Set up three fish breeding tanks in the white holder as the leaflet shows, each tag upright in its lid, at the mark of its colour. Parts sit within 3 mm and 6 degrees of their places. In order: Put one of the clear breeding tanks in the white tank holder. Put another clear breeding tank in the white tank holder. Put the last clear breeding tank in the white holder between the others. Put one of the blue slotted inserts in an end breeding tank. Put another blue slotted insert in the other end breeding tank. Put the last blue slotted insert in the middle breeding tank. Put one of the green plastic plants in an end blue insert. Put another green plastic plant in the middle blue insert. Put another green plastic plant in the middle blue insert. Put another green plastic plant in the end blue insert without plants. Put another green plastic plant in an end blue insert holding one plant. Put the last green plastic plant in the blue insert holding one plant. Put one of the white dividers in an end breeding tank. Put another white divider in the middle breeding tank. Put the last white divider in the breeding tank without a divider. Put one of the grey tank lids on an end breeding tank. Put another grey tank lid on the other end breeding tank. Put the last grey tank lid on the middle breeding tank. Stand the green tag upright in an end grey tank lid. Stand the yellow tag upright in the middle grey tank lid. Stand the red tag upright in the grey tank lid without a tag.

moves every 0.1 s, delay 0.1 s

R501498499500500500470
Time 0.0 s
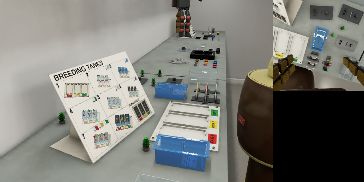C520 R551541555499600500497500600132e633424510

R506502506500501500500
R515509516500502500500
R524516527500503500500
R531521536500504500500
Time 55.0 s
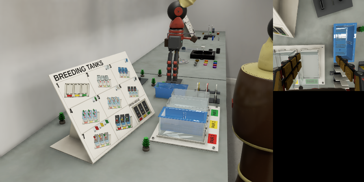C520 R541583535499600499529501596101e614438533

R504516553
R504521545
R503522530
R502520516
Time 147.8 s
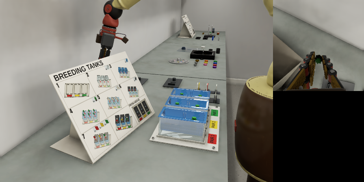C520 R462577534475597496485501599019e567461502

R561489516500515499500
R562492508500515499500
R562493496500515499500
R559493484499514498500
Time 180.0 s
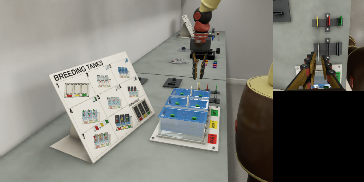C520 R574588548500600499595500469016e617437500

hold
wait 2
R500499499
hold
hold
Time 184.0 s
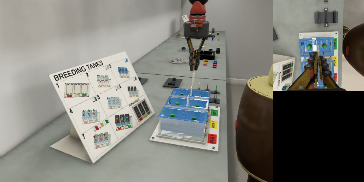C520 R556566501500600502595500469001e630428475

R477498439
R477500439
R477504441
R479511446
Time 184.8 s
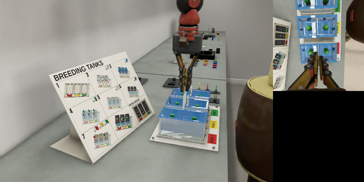C520 R540574457501600502595500469001e613432467

R501508499
R502504501
R502502501
hold
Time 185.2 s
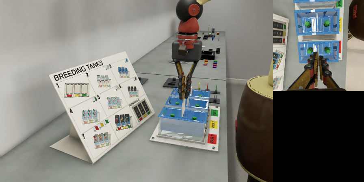C520 R540578456500600501595500469001e611433467

hold
hold
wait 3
R502499502
hold
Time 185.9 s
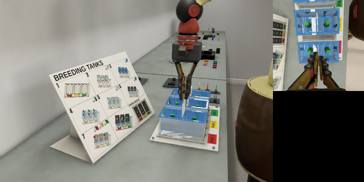C520 R540578456500600501595500469001e611433467

R502498501
hold
hold
hold
R501500500
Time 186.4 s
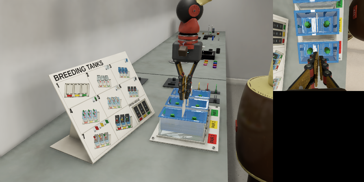C520 R540578457500600501595500469001e611433467

R501502500
R501503500
R501503500
R502503501
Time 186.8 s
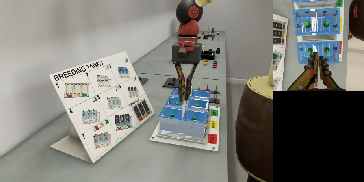C520 R540580456500600501595500469001e610434466

R502504501
R501504501
R501504500
R501504500
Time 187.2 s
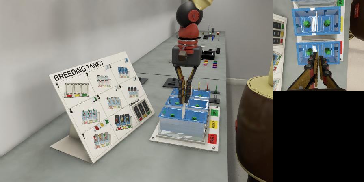C520 R540582456500600501595500469001e608434466

R502504501
R502504501
R502504501
R501504501
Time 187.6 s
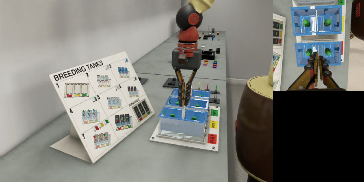C520 R540585456500600501595500469001e606435466

R501503501
R501503501
R501504501
R501504501
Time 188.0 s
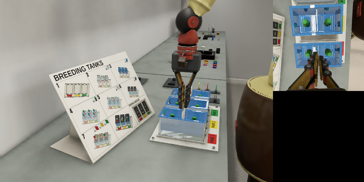C520 R540587457500600501595500469001e604436466

R501504501
R501504501
R502504501
R502503500
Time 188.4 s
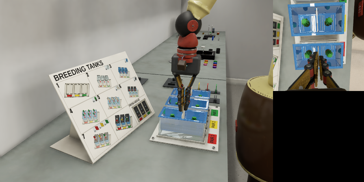C520 R540590457500600501595500469001e603437465

R501504500
R501504501
R501503501
R501501501
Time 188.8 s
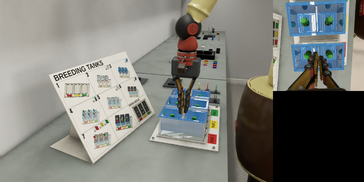C520 R540592457500600501595500469001e601438465

R501498501
hold
hold
hold
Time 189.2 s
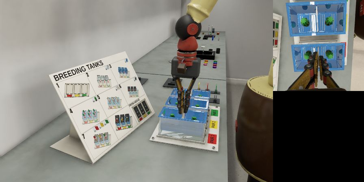C520 R540592457500600501595500469001e601438465

hold
hold
R502499500500500500510
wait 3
R501498501
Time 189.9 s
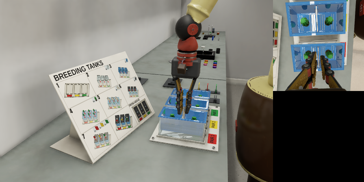C520 R540592457500600501595500469016e601438465

hold
hold
hold
R500484502499500500520
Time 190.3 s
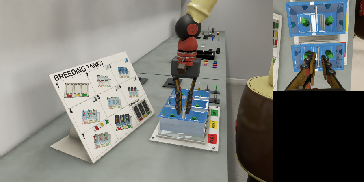C520 R540592457500600501595500469016e601438465

R499469506
R496458515500499500500
R492457525500498500500
R486464538500497500500
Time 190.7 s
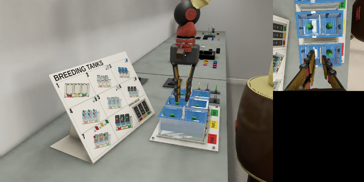C520 R537576463499600500596501471025e611433469

R482474549500497500500
R479485556500497499500
R478493558501496499500
R478499559501496500500
